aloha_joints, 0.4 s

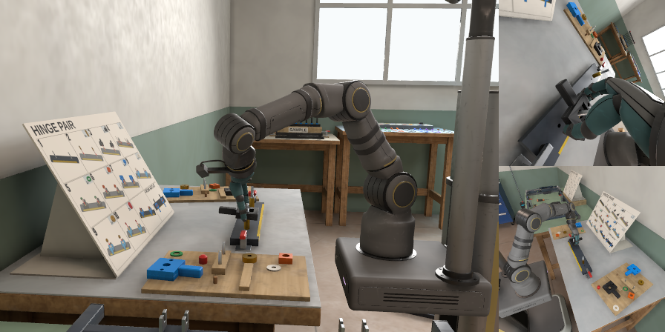R joints -25 26 14 82 -31 102 123, 414 156 54, -17 -1 -98, 8 -100 0, 53, tips 13 10 104, 20 76 107, 5 74 105. Torso joints 402. Base. Camera 336 1143 327, 7 -98 -17, -100 -7 2
[-0.438, 0.457, 0.244, 1.433, -0.544, 1.774, 2.151, 0.66, 0.013, 0.010, 0.104, 0.020, 0.076, 0.107, 0.005, 0.074, 0.105, 0.402, 0.000, 0.000, 0.000]

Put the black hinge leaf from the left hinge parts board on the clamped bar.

[-0.432, 0.499, 0.242, 1.390, -0.528, 1.807, 2.121, 0.47, 0.014, 0.031, 0.101, 0.020, 0.073, 0.107, 0.005, 0.058, 0.102, 0.402, 0.000, 0.000, 0.000]
